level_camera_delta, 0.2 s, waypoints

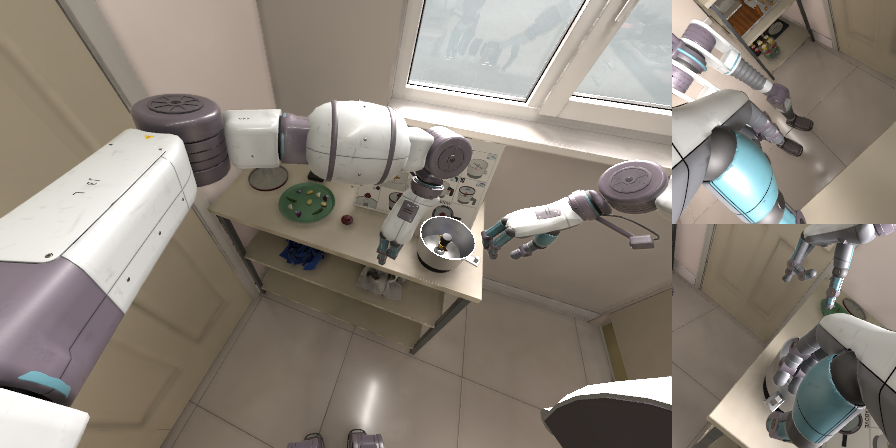R 429 539 346, 0 100 1, -98 0 20, 33, tips 22 31 153, 34 84 154, 9 85 154. L 154 531 374, 15 97 21, 54 -26 80, 72, tips 21 4 154, 27 -121 156, 7 -56 110. Base. Camera 1523, 0 78 63, 100 0 0

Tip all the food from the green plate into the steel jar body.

R500500500500500500501t500500500m500500500 L500500500500500500511t500509498i495492497m501503487 B500500500
